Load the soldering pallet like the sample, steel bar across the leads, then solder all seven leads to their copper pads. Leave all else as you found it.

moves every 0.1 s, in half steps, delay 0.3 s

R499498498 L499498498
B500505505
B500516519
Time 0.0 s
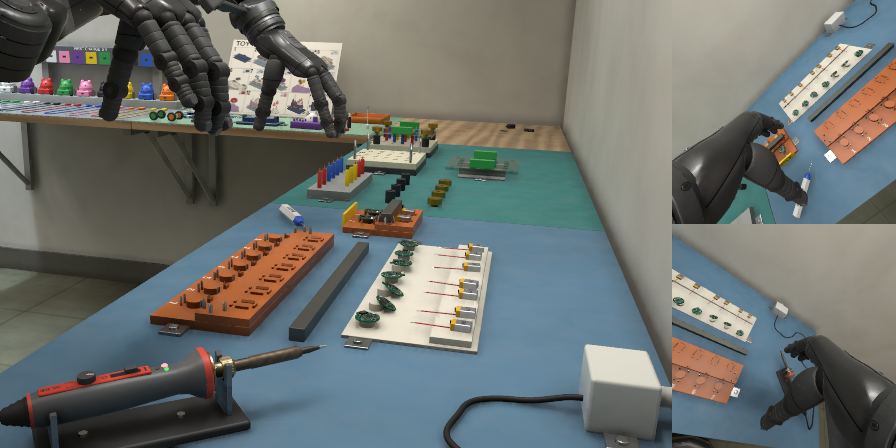C514 R462516413500600500592500461096t515488623i521606624m504606625r487607622l472604602e411468347 L485530516500600500408500539096t515512623i521394624m504394625r487393622l472396602e399480570

B499529535
B498538546
R500498512 B498541547
B499536541
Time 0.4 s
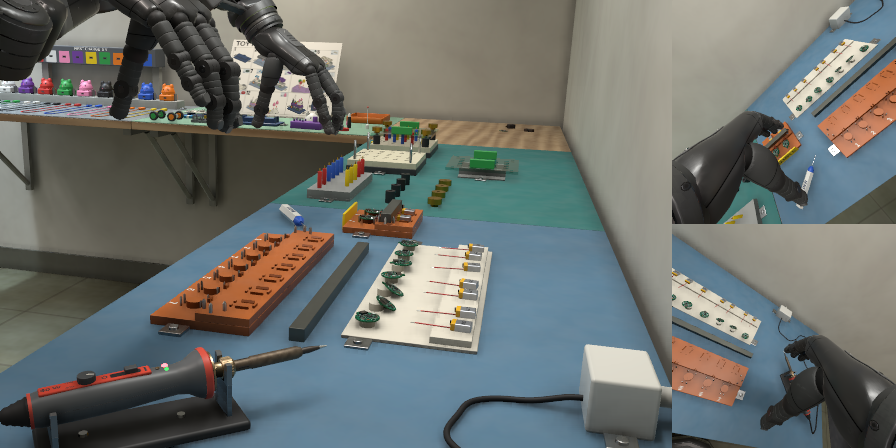C514 R464516419500600501593500464096t515488623i521606624m504606625r487607622l472604602e415468352 L484530523500600501407500535096t515512623i521394624m504394625r487393622l472396602e397480573

B500522526
L494490485
hold
hold
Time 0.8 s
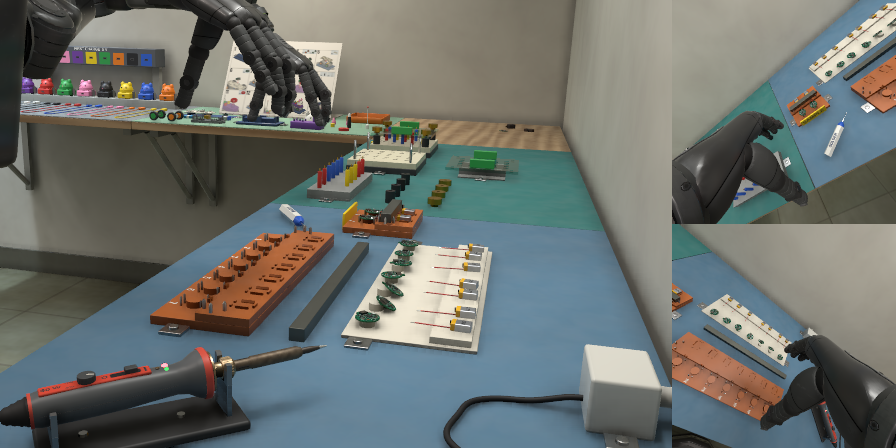C514 R473516453500600499597500477096t515488623i521606624m504606625r487607622l472604602e433468376 L478531558500600499403500523096t515512623i521394624m504394625r487393622l472396602e384480593

hold
hold
hold
hold
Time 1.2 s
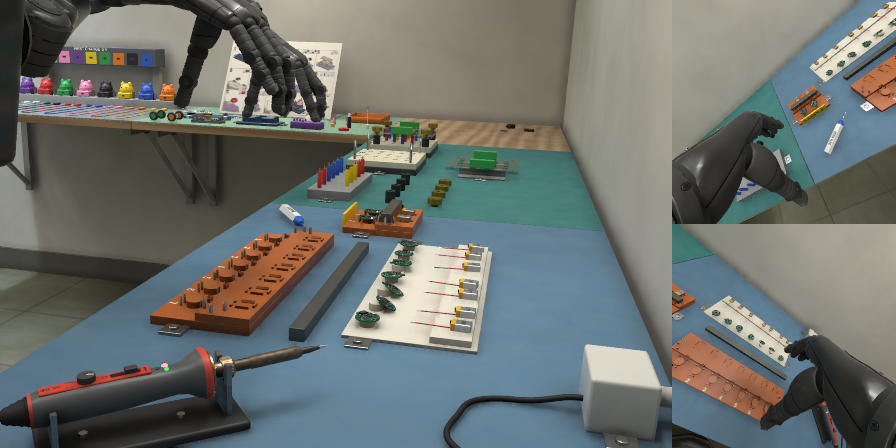C514 R472516450500600500597500477096t515488623i521606624m504606625r487607622l472604602e434468378 L477530555500600501403500523096t515512623i521394624m504394625r487393622l472396602e383480595

hold
hold
hold
hold
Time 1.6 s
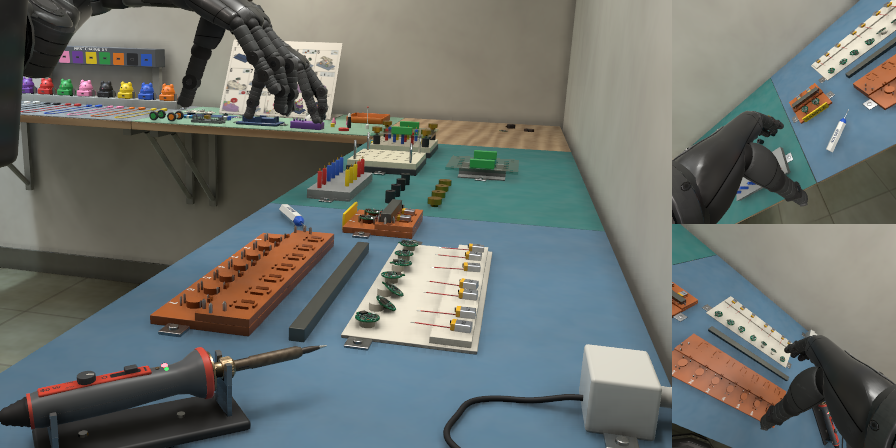C514 R472516452500600500597500478096t515488623i521606624m504606625r487607622l472604602e434468379 L477531557500600500402500522096t515512623i521394624m504394625r487393622l472396602e383480595

hold
Li499500500m500510500r500504501
R498498497 Li497500500m500534493r500524499l501512505
Li495500500m501555471r501557481l505543504
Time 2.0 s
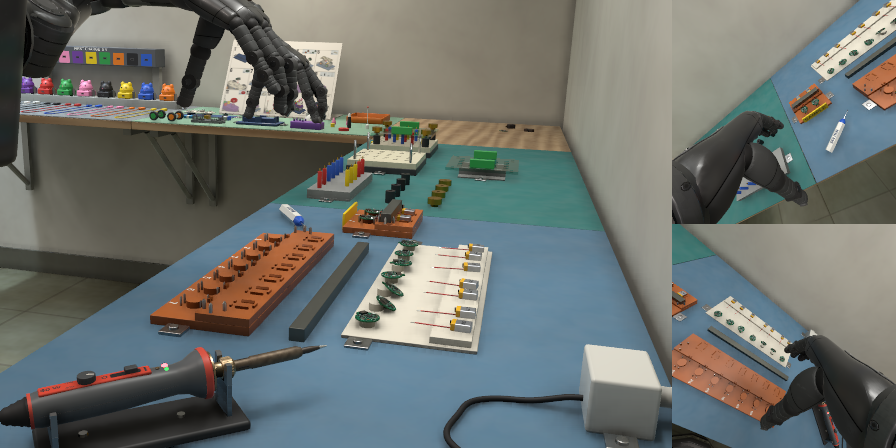C514 R472516452500600500597500478096t515488623i521606624m504606625r487607622l472604602e434468379 L477530557500600500403500522096t515512623i521394624m504394625r487393622l472396602e383480595

Li495500500m502548457r502559455l507562480
Lm502525462r502537451l505549456
Ll503521459
Lm500502493
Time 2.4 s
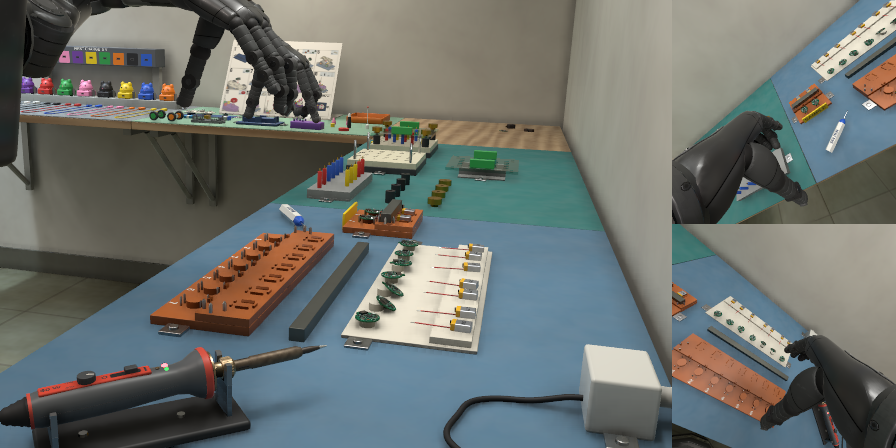C514 R472516452500600500597500478096t515488623i521606624m504606625r487607622l472604602e434468379 L477530557500600500403500522078t515512623i517395624m505442607r488439612l475427609e383480595

Lm500501495r501500498l500499492
Lr501500498
Ll500499497
Lr500499496
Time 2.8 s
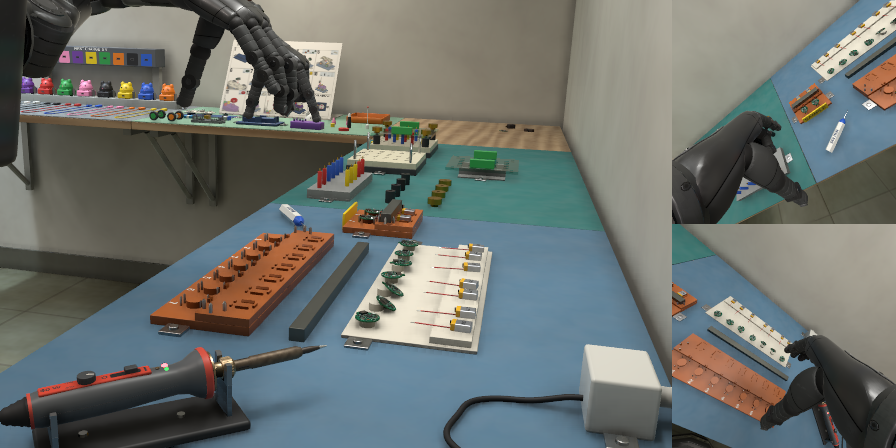C514 R472516452500600500597500478096t515488623i521606624m504606625r487607622l472604602e434468379 L477530557500600500403500522072t515512623i515395624m506457578r490461570l479462564e383480595

Ri499500500m500491500r500498500
Ri497500500m500470494r500475500l501490505
Ri495500500m501448474r501445484l504460505
Ri495500500m502450454r502442458l507438483
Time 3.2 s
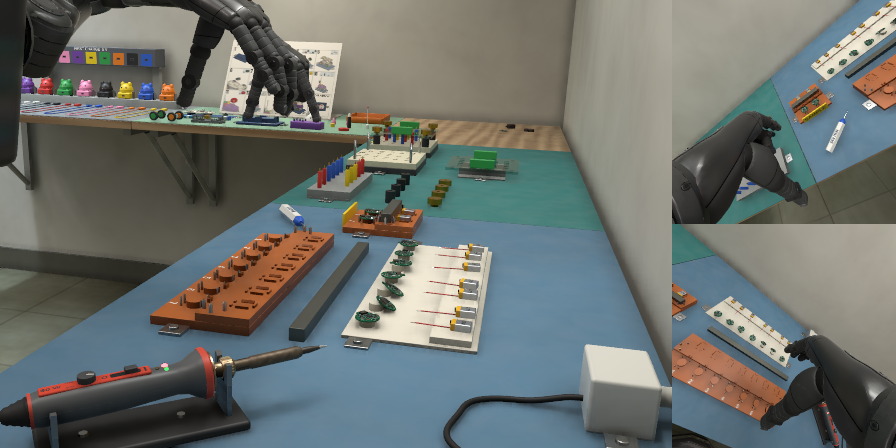C514 R472516452500600500597500478096t515488623i521606624m504606625r487607622l472604602e434468379 L477530557500600500403500522072t515512623i515395624m506457574r490460567l479461560e383480595

Rm502471458r502463446l506449456
Rm501491476r501488463l503477457
Rr501499486l500498475
Rm500500498r500501497l500501494
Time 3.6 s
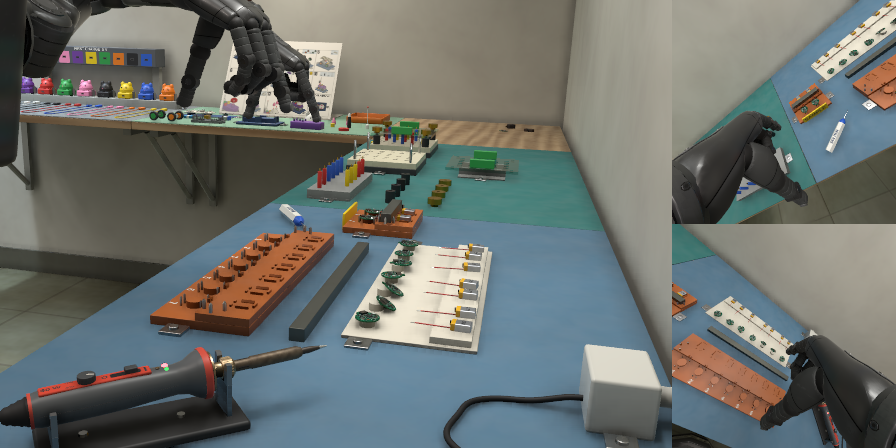C514 R472516452500600500597500478073t515488623i516605624m505547589r489544592l477549597e434468379 L477530557500600500403500522072t515512623i515395624m506457574r490460566l479461560e383480595

Rr500500499l501500498
Rr500500499l501500498
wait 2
R497502502504502503500
R491506505508504507500
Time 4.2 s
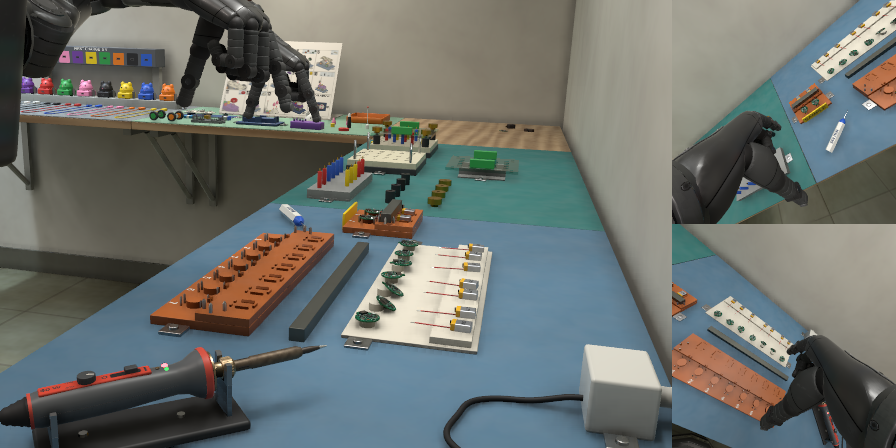C514 R472516452500600500597500478072t515488623i515605624m506544575r490540566l479538561e434468379 L477530557500600500403500522072t515512623i515395624m506457574r490460566l479461560e383480595

R485510511513504511500e503506501
R481514515519506517500e502506499
R478516522525510520500e502508495
R471516526531514526500e504516495
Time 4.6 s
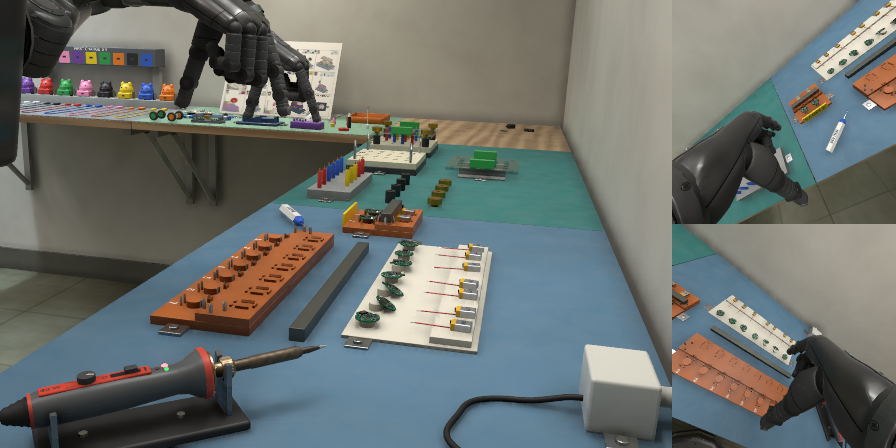C514 R471517453497600503597504476072t515488623i515605624m506544575r490540566l479539560e435468378 L477530557500600500403500522072t515512623i515395624m506457574r490460566l479461560e383480595

R467514530534518532500e505520493
R461514536538522536500e504522491
R457506542541524541500e505524488 L499496498
R453498547545528548500e506528490
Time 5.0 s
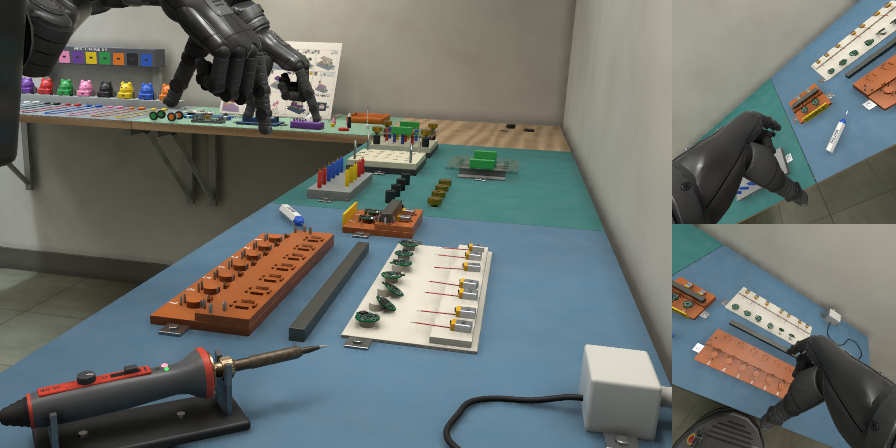C514 R466521459482596522593524471072t515488623i515605624m506544575r490540566l479539560e435470377 L477530557500600500403500522072t515512623i515395624m506457574r490460566l479461560e383480595

R452490550549534555500e505530488
R457478550549538559500e502530483
R461464549549542567500e503532485
R468452550548546574500e503536485
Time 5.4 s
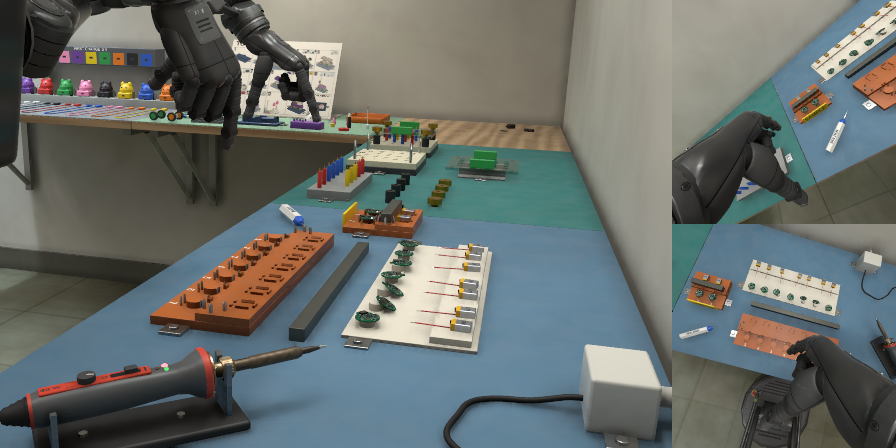C514 R456521469462576553574559468072t515488623i515605624m506544575r490540566l479539560e436475375 L477530557500600500403500522072t515512623i515395624m506457574r490460566l479461560e383480595

R478440547548548581500e503540485
R490428540547552588500e500538484
R506420531547552595500e499542482
R525412520543552602500e498546480
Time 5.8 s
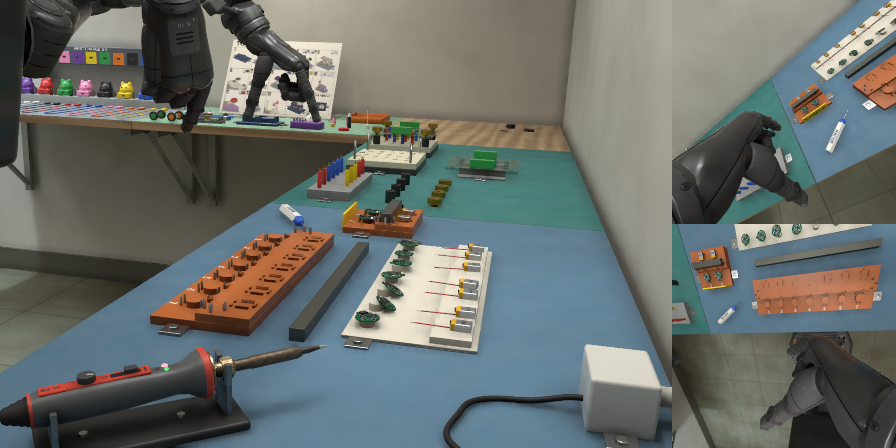C514 R449512481458532585527594478072t515488623i515605624m506544575r490540566l479539560e436482372 L477530557500600500403500522072t515512623i515395624m506457574r490460566l479461560e383480595

R545412507543550609500e496548481
R561418494541548614500e495546482
R577424482541546622500e492544482
R590438468540540624500e492548482
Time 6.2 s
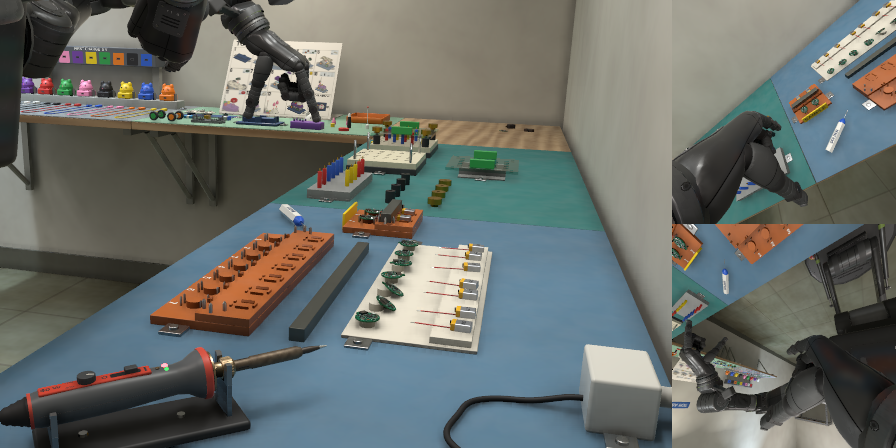C514 R453494488489483598458590511072t515488623i515605624m506544575r490540566l479539560e436490368 L477531557500600500403500522072t515512623i515395624m506457574r490460566l479461560e383480595

R598450459540534624500e491546484
R603466451540530624500e492542486
R601480450538528616500e491532489
R601494450536528608500e492524491
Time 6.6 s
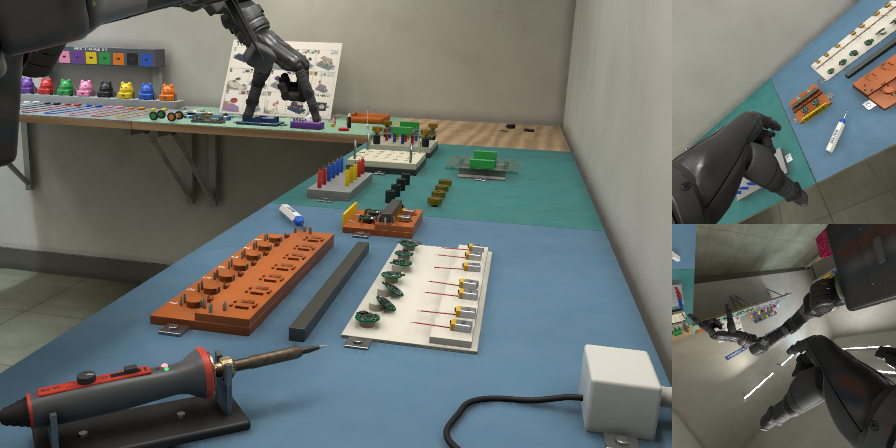C514 R471479483541471586415523548072t515488623i515605624m506544575r490540566l479539560e435498364 L477530557500600500403500522072t515512623i515395624m506457574r490460566l479461560e383480595

R601506450528532599500e493506492
R600526453519536590500e497490495
R597540452506542584500
R585554450495542576500
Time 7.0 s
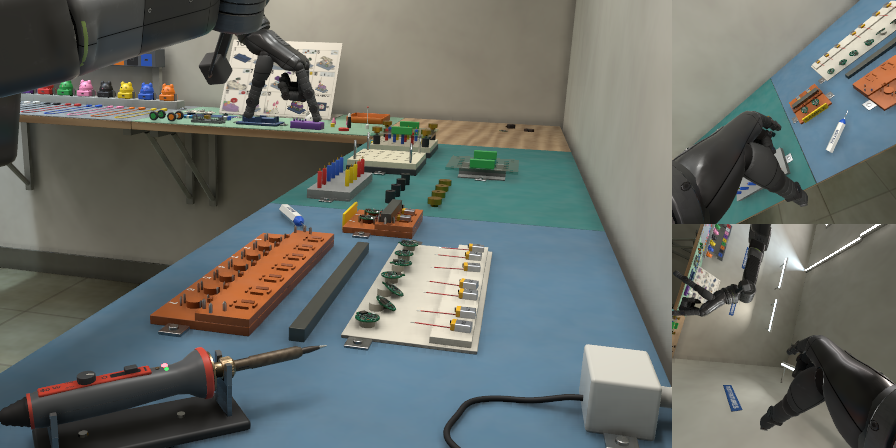C514 R493477473571499570440446559072t515488623i515605624m506544575r490540566l479539560e433504361 L477530557500600500403500522072t515512623i515395624m506457574r490460566l479461560e382480595

R570558445488542573500e497456499
R551564439485540568500
R530566439482536565500
R513560438481532561500e497458502
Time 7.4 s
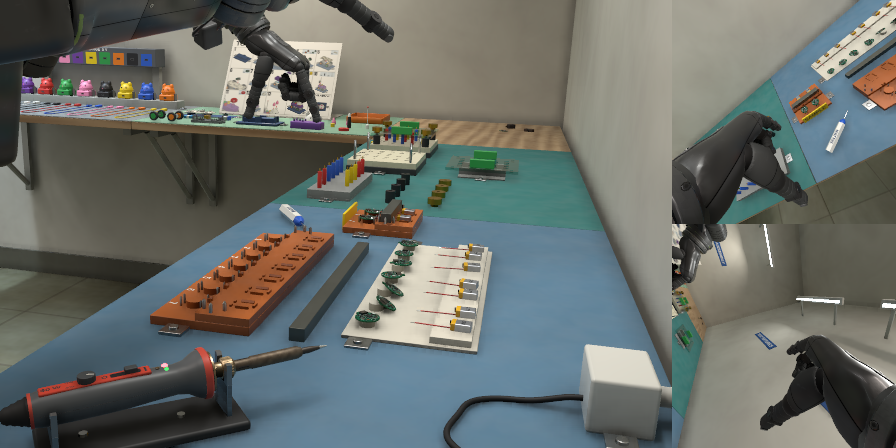C514 R513488463576541549497425566072t515488623i515605624m506544575r490540566l479539560e432499360 L477530557500600500403500522072t515512623i515395624m506457574r490460566l479461560e383480595

R496554440482528558500e493460499
R484550443483526555500e494464501
R475540447484522550500e491462500
R467534454487520546500e491466500
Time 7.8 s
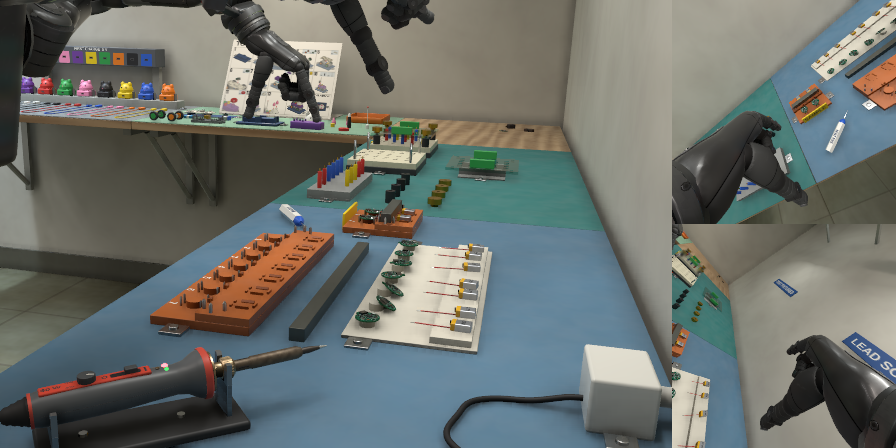C514 R518503450558577526545443569072t515488623i515605624m506544575r490540566l479539560e431490360 L477531557500600500403500522072t515512623i515395624m506457574r490460566l479461560e383480595

R465530458488516544500e492466502
R463522463488514539500
R464514468489510534500
R465508474492508530500e495480503
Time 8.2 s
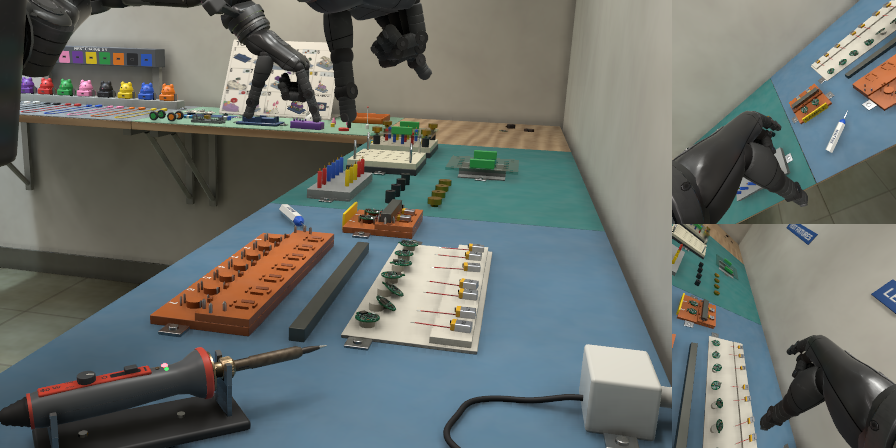C514 R512512439530595510570470565072t515488623i515605624m506544575r490540566l479539560e429483360 L477530557500600500403500522072t515512623i515395624m506457574r490460566l479461560e383480595

R468506476495508524500e494480501
R474502482496506518500
R481502487496504514500
R489500492
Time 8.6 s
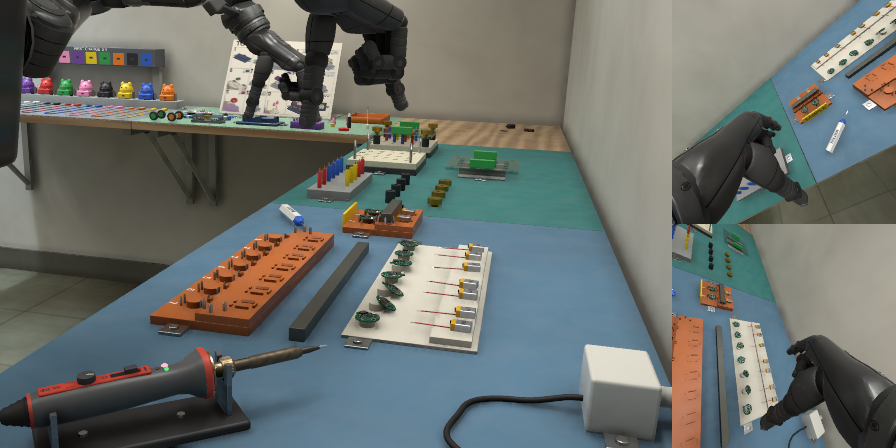C514 R504516433508600502579492561072t515488623i515605624m506544575r490540566l479539560e428478360 L477530557500600500403500522072t515512623i515395624m506457574r490460566l479461560e383480595

R494498497499500503500
hold
hold
hold
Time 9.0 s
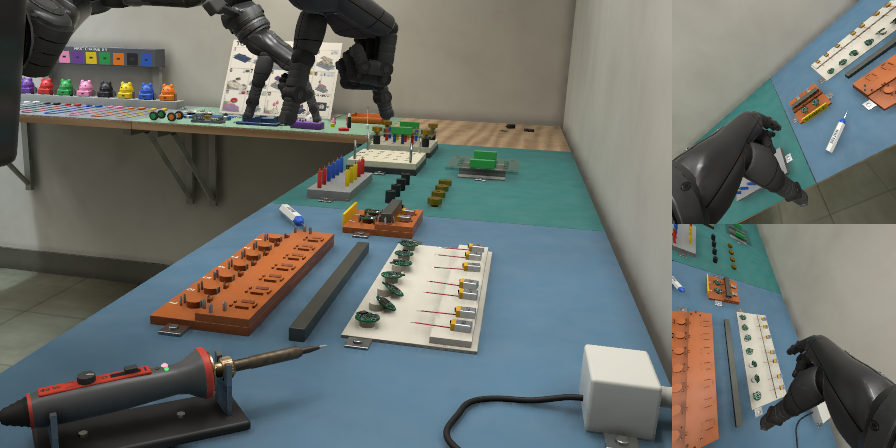C514 R501517431500600500581500559072t515488623i515605624m506544575r490540566l479539560e427476360 L477530557500600500403500522072t515512623i515395624m506457574r490460566l479461560e383480595

hold
hold
hold
R496496497
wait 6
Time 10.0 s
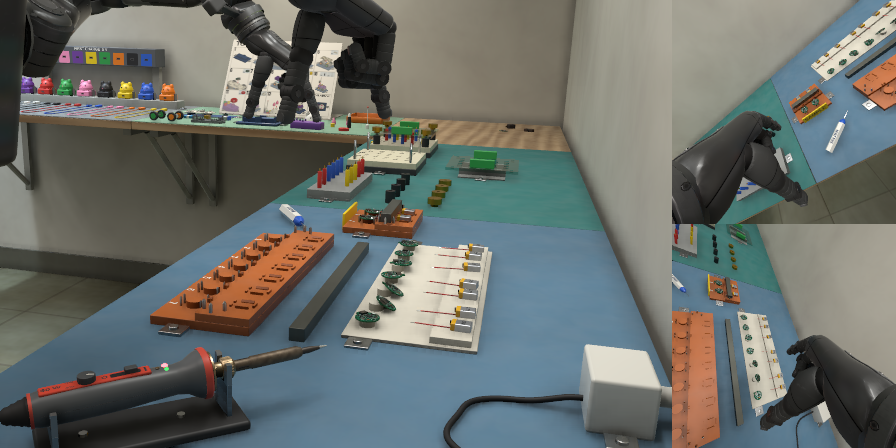C514 R501516431500600500581500559072t515488623i515605624m506544575r490540566l479539560e427476360 L477530557500600500403500522072t515512623i515395624m506457574r490460566l479461560e383480595

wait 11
R499504498i500498501 Li500502501
R507536492t500506502i500488502 Lt500494502i500512502
R515572487t500511501i500483499e510532497 Lt500489501i500517499
R521600481t500511501i500486497e511544496 Lt500489501i500514497
R523604480t500510499i500490489e512548498 Lt500490499i500510489
R521606479t500509495i501489484 Lt500491495i501510484
R518608483t500511489i501490487 Lt500489489i501510487
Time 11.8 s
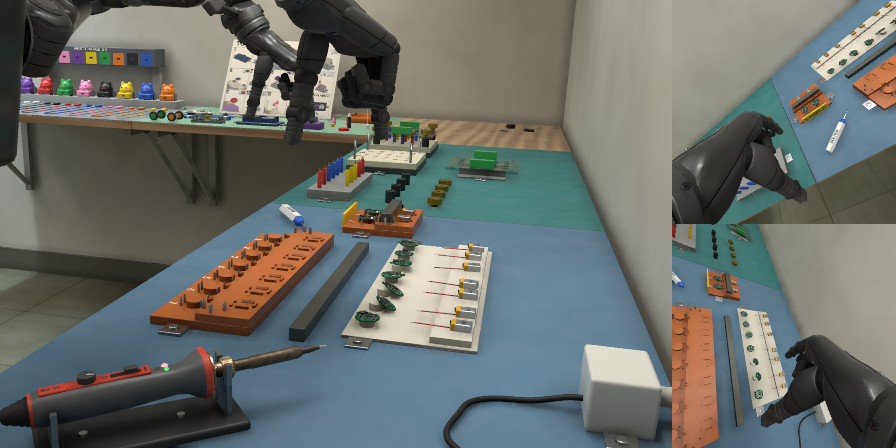C514 R502524430500600500581500559060t515493625i515593625m506544575r490540566l479539560e428480359 L477530557500600500403500522060t515507625i515407625m506457574r490460566l479461560e383480595

R518606483t500512483i501490493 Lt500488483i501510493
R517604486t500510487i500497499e511552508 Lt500490487i501510499
R512592489t501511493i501495500 Lt501489493i501505500
R505574493499500498500t500501500i501498499m500500499r500500499l500501499 Lt501490498i500504500
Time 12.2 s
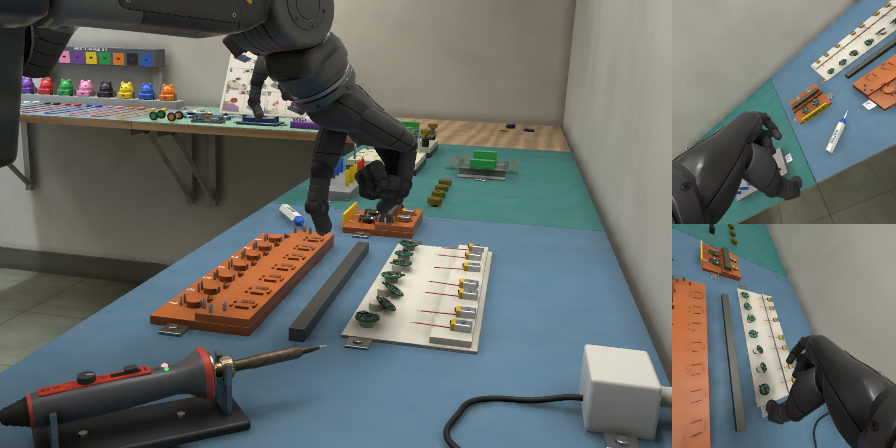C514 R507545426500600500581500559038t516508620i516577609m506544575r490540566l479539560e430491359 L477530557500600500403500522037t516492620i516422609m506457574r490460566l479461560e383480595

R502542495t500502499i501494498m500500497r500500497l500500497 Lt500499499i500503499l500500499
Rt501503499i500499500m500499500r500501500l500500499 Lt500501499i501505498m500500497r500500497l500500497
Rm500500501r500500501 Lt501500500i500501500m500499500r499500500l501500500
Rl500500501 Lt501497500i500499501m500500501r500500501l500500501
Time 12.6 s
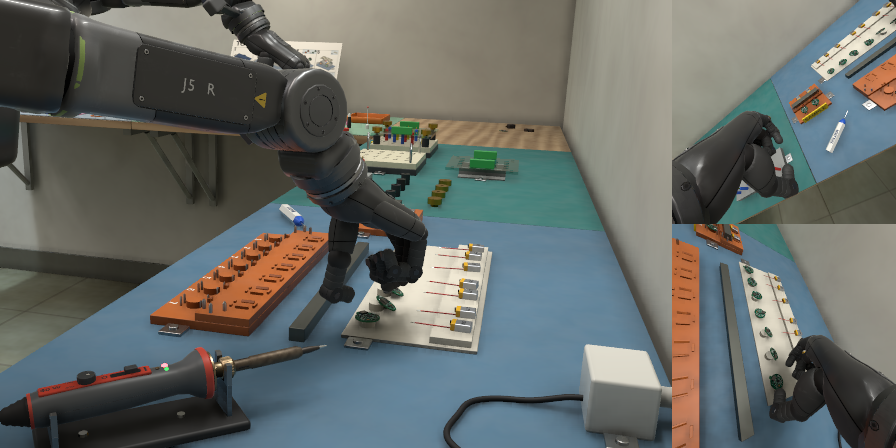C514 R510565424500600500581500559022t516520607i517571608m506544574r490540566l479539560e432501360 L477530557500600500403500522019t516478607i517431608m506457574r490460566l479461560e383480595

Rt500501499i500498499m500500499r500500499 Lt501496500
Rt500501500i499500500m501500500r500500501 Lt500499500i500501500
Ri500501500m500500501r500500501 Lt500498499i501503499m500500497r500500497l501500498
Rm500500501r500500501 Lt500498500i500499500m500499500r499500500l501500500
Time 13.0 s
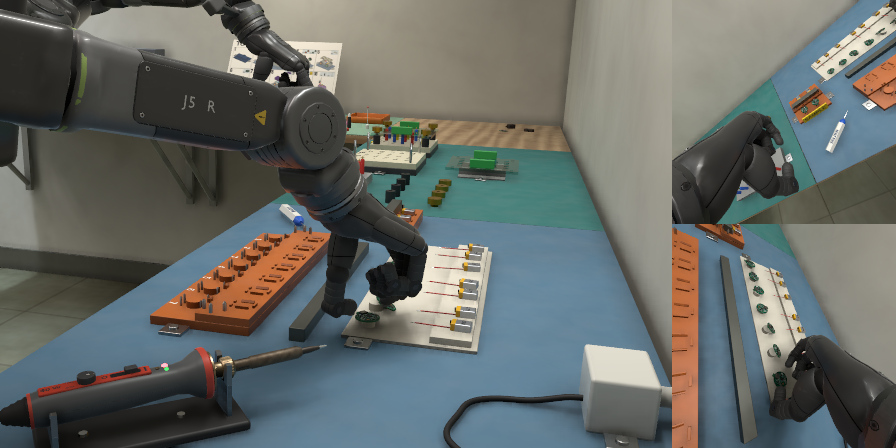C514 R510567424500600500581500559019t517523606i517570608m506544574r490540566l479539559e432502360 L477530557500600500403500522017t517477607i517433607m506456574r490460566l479461559e382480595

Lm500500501r500500501
Li499498500l500500501
hold
hold
hold
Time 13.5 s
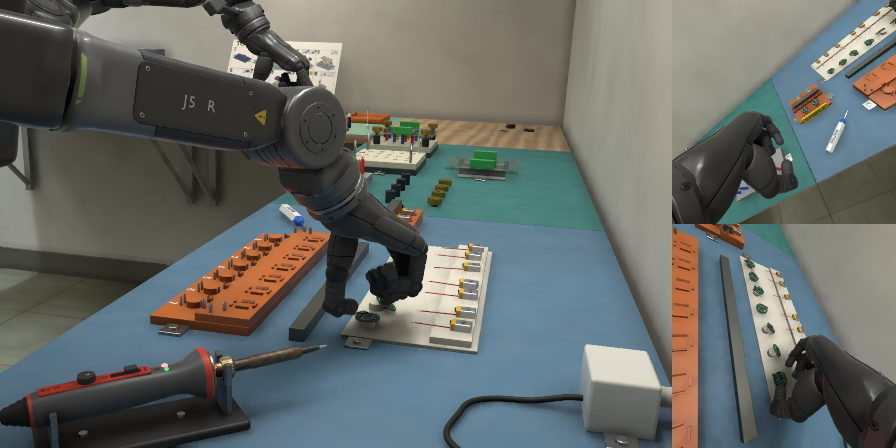C514 R510567424500600500581500559018t517524606i517570607m506544575r490540566l479539559e432502360 L477530557500600500403500522014t517474606i518433608m506456574r490460566l479461559e383480595

hold
hold
L496494497
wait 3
R499504498
R498510497500498500500
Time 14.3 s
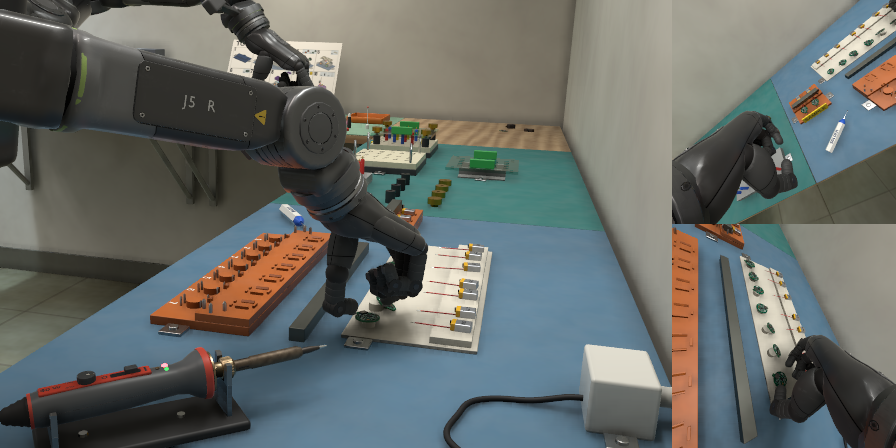C514 R510567424500600500581500559018t517524606i517570607m506544575r490540566l479539559e432502360 L477530557500600500403500522014t517473606i517432607m506457575r490460566l479461559e382480595

R498512497
R498506497t500503500i500498500
R497502499t500505500i500495500
hold
Ri500495500
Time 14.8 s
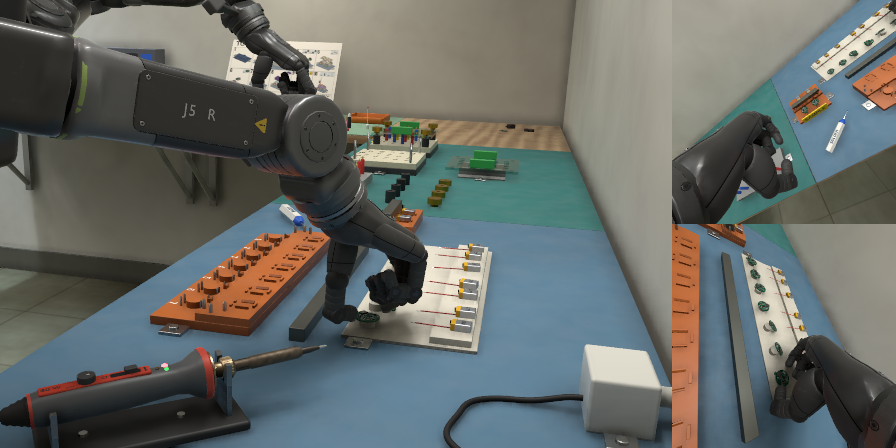C514 R510569423500600500580500559018t517524606i517570607m506544575r490540566l479539559e432503360 L477530557500600500403500522014t517473606i517432607m506457575r490460566l479461559e382480595

Ri500495500
Rt500501500
Rt500499499i500499499m500500499r500500499
Rt500501499i500498499m500500497r500500497l501501498
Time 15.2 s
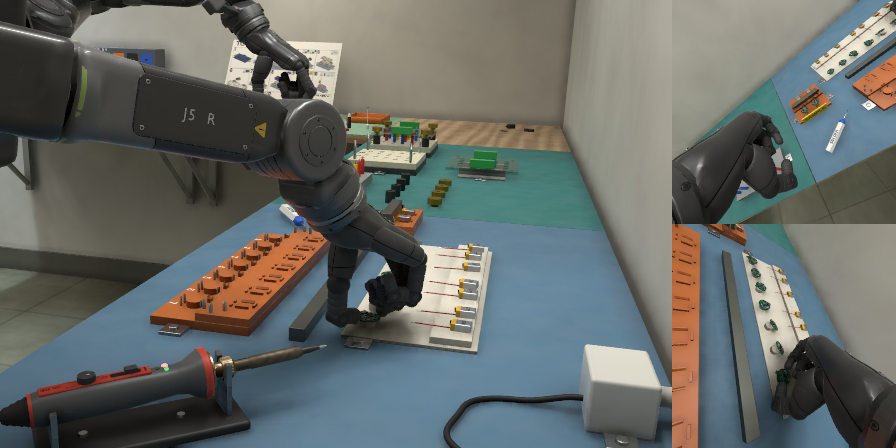C514 R510569423500600500580500559011t517529606i517565607m506543575r490540566l479539559e432503360 L477530557500600500403500522014t517473606i517432607m506457575r490460566l479461559e382480595

R499498498i500499499
R499492498t501504499i501497499m500500497r500500497l501500497
R495484498500498500500m500500497r500500497l500500498
R476470502500490500500t500501500i500497500m500500497r500500497l500500498
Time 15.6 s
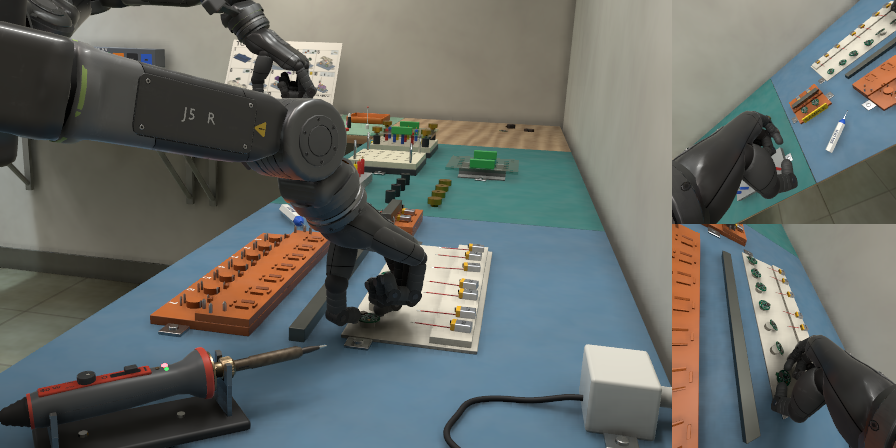C514 R510569423500600500580500559010t517528606i518563607m506543573r490540565l479539559e432503360 L477530557500600500403500522014t517473606i517432607m506457575r490460566l479461559e382480595

R453460506500480500500m500500497r500501498l500501498
R425462510500468500500i500497499e471482464
R404474513500458500500t500501499e466488460
R393486514501452502500e463498459
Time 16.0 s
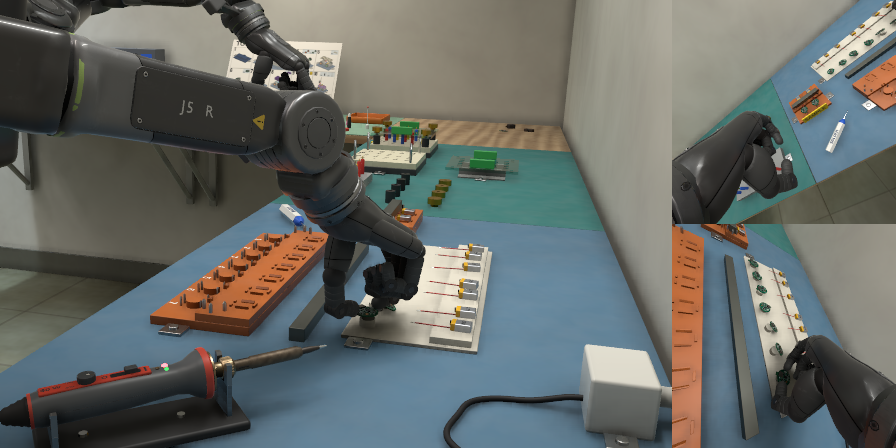C514 R508567424500600500579500561009t518529606i518564608m506544569r490540561l479540556e431502359 L477530557500600500403500522014t517473606i517432607m506457575r490460566l479461559e382480595

R393494514501452502500e466508464
R394500516501452502500e465512467
R396508515501452502500e471514473
R405518514501458502500t500502499i501496498r500501499e477518479
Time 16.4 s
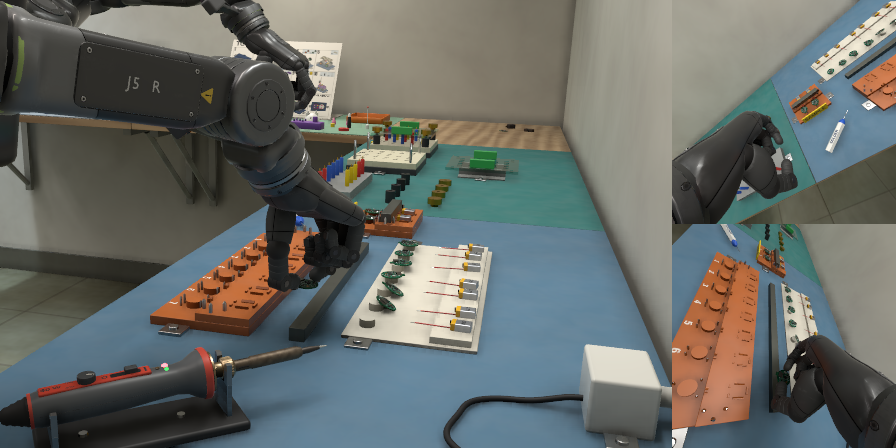C514 R491561426500600499560500580009t518529607i518563608m506544567r490541560l479540554e425500351 L477530557500600500403500522014t517473606i517432607m506457575r490460566l479461559e382480595

R421526510501466502500m500501499l500500499e483520486
R453520506501478502500m500501498r499501498
Rt499501499i500497499m500500499r499500499
Rm500500501
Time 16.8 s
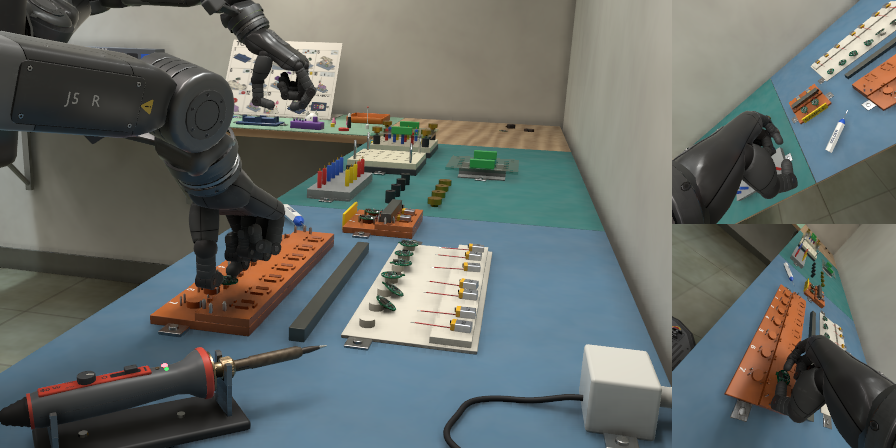C514 R471563429500600500532500595009t518529607i518563608m506544567r490541560l479540554e418502345 L477530557500600500403500522014t517473606i517432607m506457575r490460566l479461559e382480595

Rr500500501l500500501
hold
hold
hold
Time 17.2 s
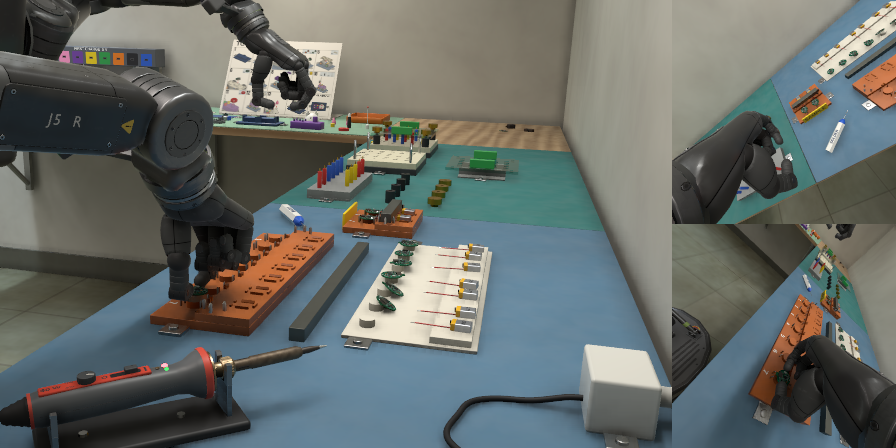C514 R465565430500600500523500597010t518529607i518563608m506544566r490542559l478540554e417504344 L477530557500600500403500522014t517473606i517432607m506457575r490460566l479461559e382480595

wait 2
R497504499499508498500
R496510497499514498500
R495510498500510500500
R497508499
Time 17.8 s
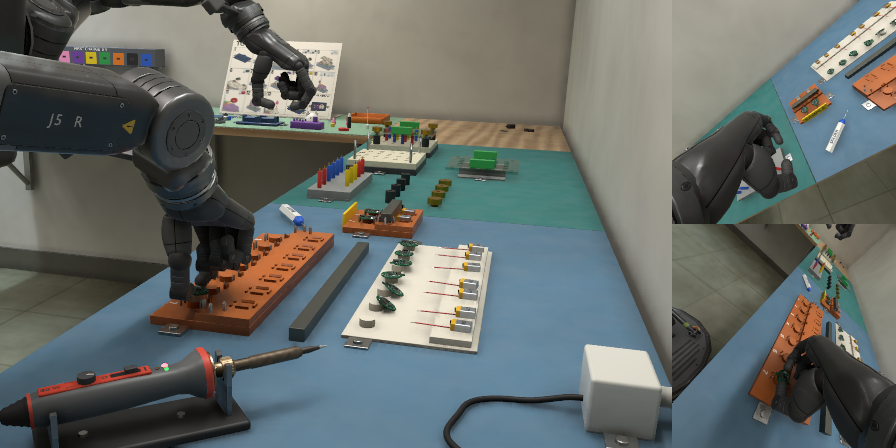C514 R465565430500600500523500597010t517529607i518563608m506544567r490542560l478540554e417504344 L477530557500600500403500522014t517473606i517432607m506457575r490460566l479461559e382480595

hold
hold
hold
Ri500498499 L520508470500522500500t500503500i500498500
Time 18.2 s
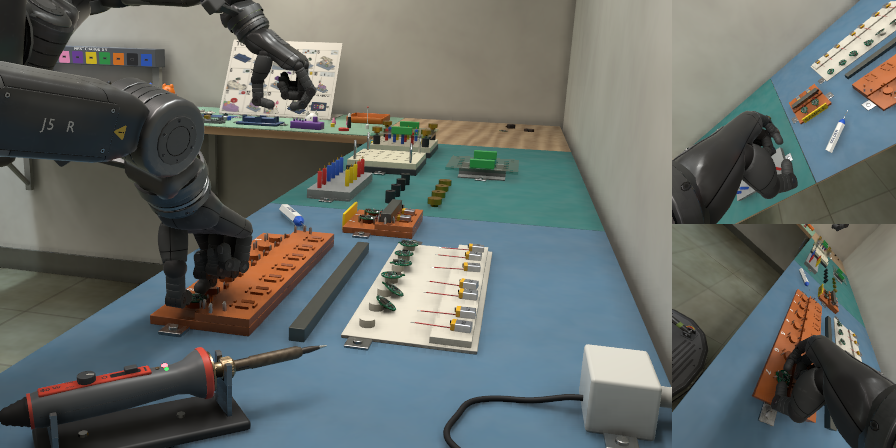C514 R465568430500600500529500596010t517529607i518563608m506544567r490542560l478540554e417504344 L477530557500600500403500522014t517473606i517432607m506457575r490460566l479461559e382480595

R499498498t500500501i500499500 L541520443500544500500
R501492497t500499500i500501500 L561532420500562500500
R500484496500502500500t500498500i500502500 L564536414500568500500
R499464482500514500500t500497501i500503500 L566538408500570500500
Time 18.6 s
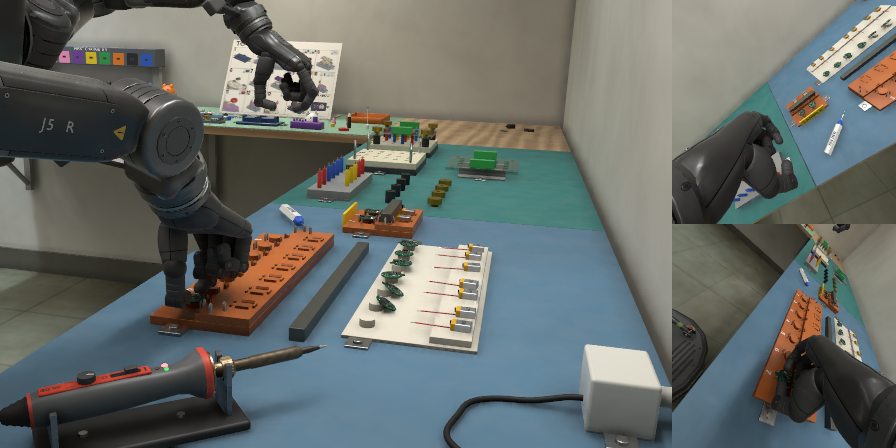C514 R465567430500600500529500596010t517529607i518563608m506544567r490542560l478540554e417504344 L479531553500600500405500531016t517475606i517431607m506457575r490460566l479461559e384481596

R497448463500528500500t500498500i500504500m500500502r500500502l500500502 L566536410499570498500
R495438434502550499500m500499504r500498503l501499503 L566536410499572498500
R495444413500568500500m500499505r500499504e421460453 L565538411501570497500
R494452403500578500500m500500504r500499503l501499503e417466457 L564538409501570497500
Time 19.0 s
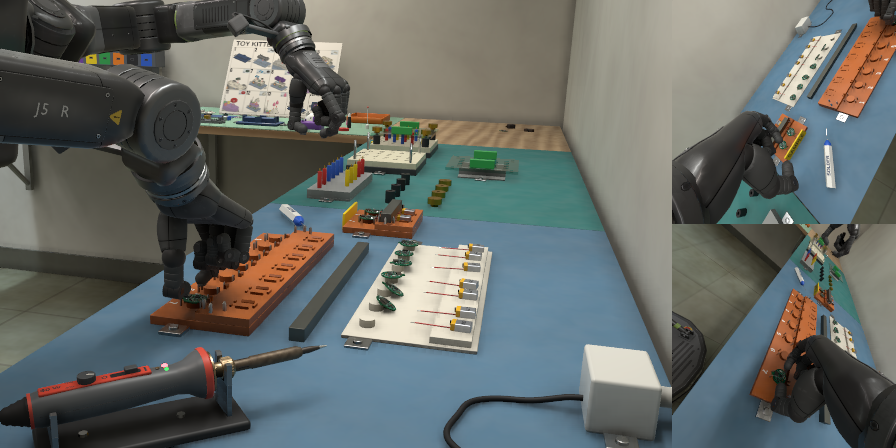C514 R465563428500600499535501594014t517527607i518566608m506544567r490542560l478540555e416503343 L493539537499600500430500571018t517476606i517430607m506457575r490460566l479461559e409497596

R494458400500582500500m500500503r500500502e417478462 L564542409502570499500
R495464397500582500500r500500502e423490470 L565546411500570500500
R496464399500582500500l500500501e432490476 L566546413499568498500
R494468400500582500500 L563550416501566497500
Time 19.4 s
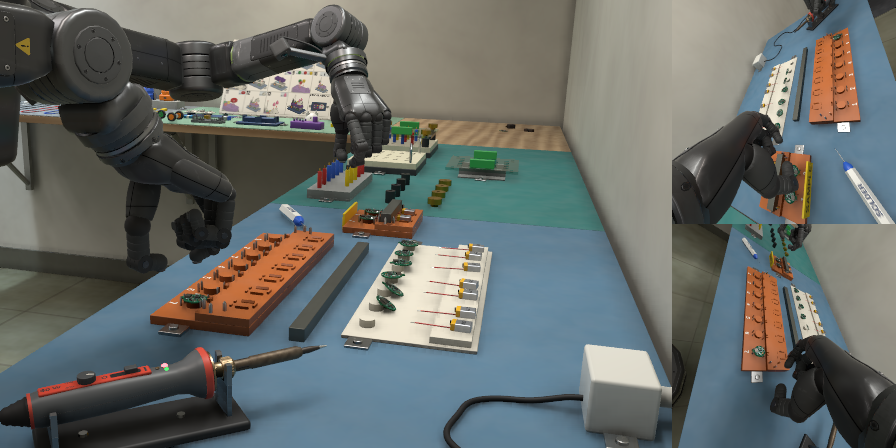C514 R464552411500600500573500568015t517526607i518568608m506544573r490540564l479539558e401495334 L507547519500600500472500596018t517476606i517430607m506457575r490460566l479461559e436516583

R494472400500582500500 L557552422501562497500
R495476404500578500500 L544554436501550497500
R497478417500568500500 L532552455499536498500
R498486451498542501500 L518534479501520497500
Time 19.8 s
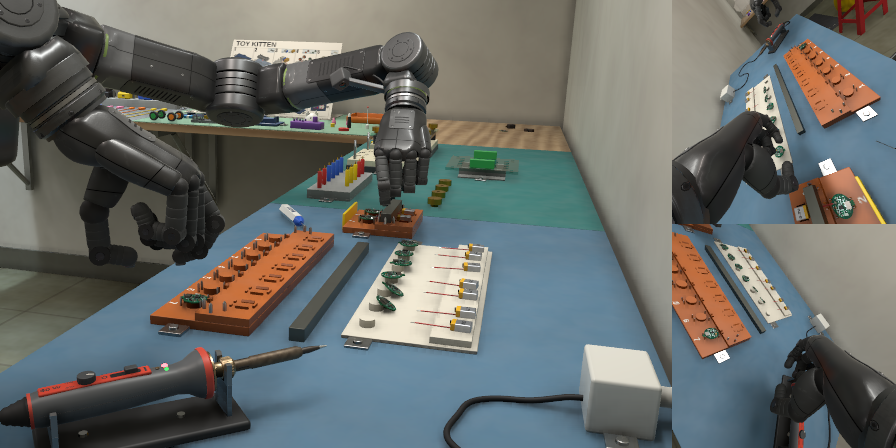C514 R464546390500600500599500517015t517526607i518568608m506543574r490540566l478539560e386494329 L520558502499600500519500598018t517476606i517430607m506457575r490460566l479461559e457522558

R497494483 L506512494
hold
hold
R498498501500500500500 L498498501
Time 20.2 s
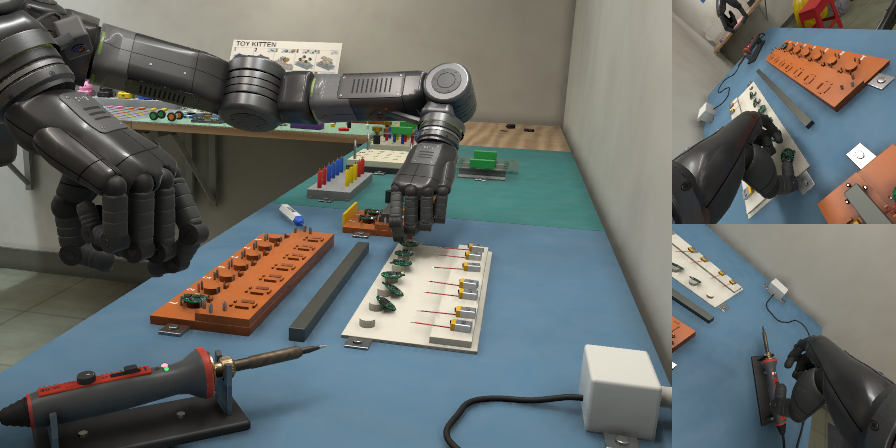C514 R464543376500600500598500478015t517526607i518568608m506543574r490540566l478539560e380494327 L526567493500600500541500591018t517476606i517430607m506457575r490460566l479461559e467521536

hold
hold
hold
hold
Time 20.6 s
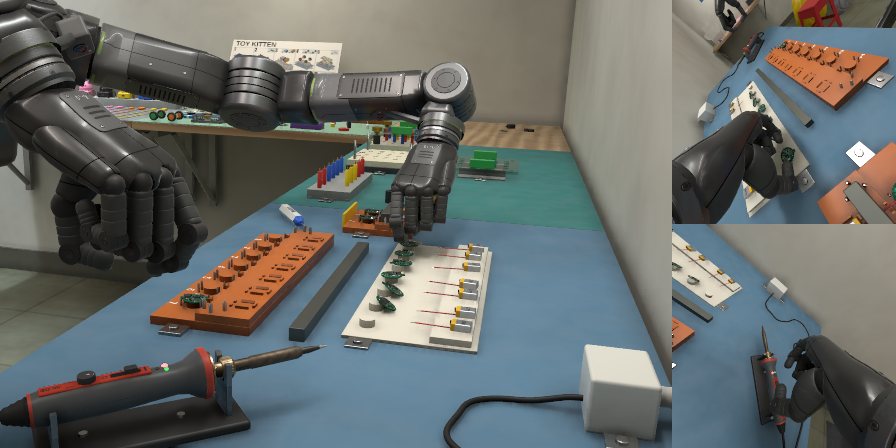C514 R463543376500600500597500478015t517526607i518568608m506543574r490540566l478539560e381494327 L526566493500600500541500591018t517476606i517430607m506457575r490460566l479461559e467521536

hold
hold
R499498503 L497498504
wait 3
R497498504 L500504500
L501510502
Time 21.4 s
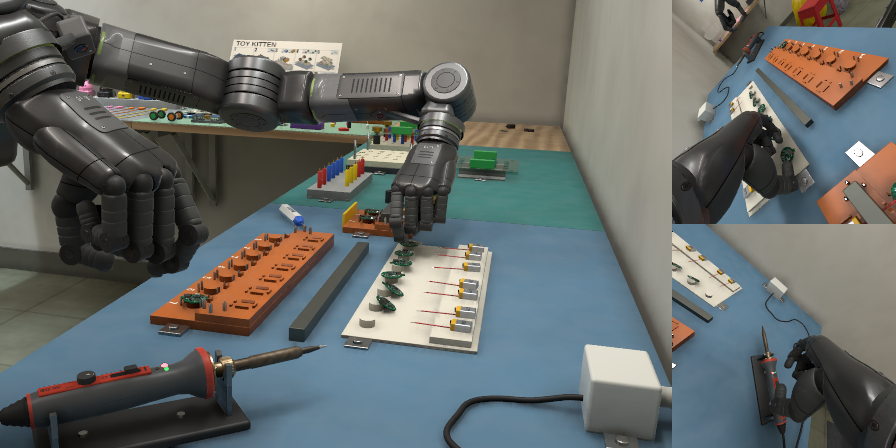C514 R464543376500600500597500478015t517526607i518568608m506543574r490540566l478539560e381494327 L526566494501600500541500591018t517476606i517430607m506457575r490460566l479461559e467521537

L500512500
L498508501
L498504501
L498500501
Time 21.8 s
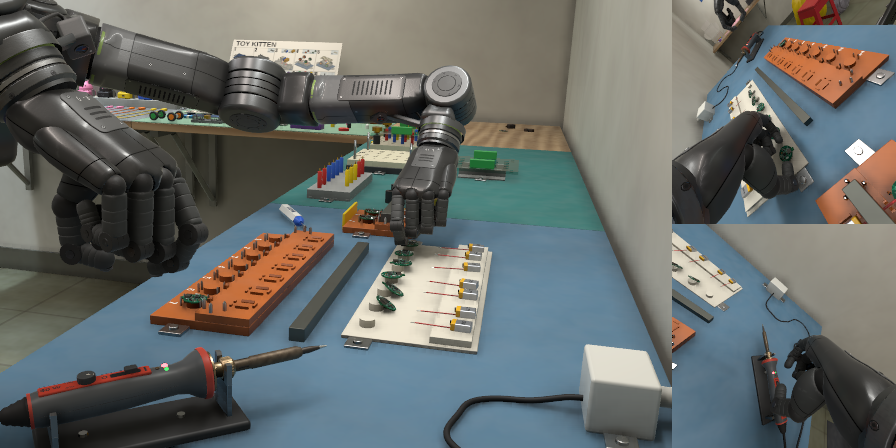C514 R463543376500600500597500478015t517526607i518568608m506543574r490540566l478539560e381494327 L527568494501600500541500591018t517476606i517430607m506457575r490460566l479461559e467521536

hold
Lt500497500i500502500
Lt500495500i500505500
hold
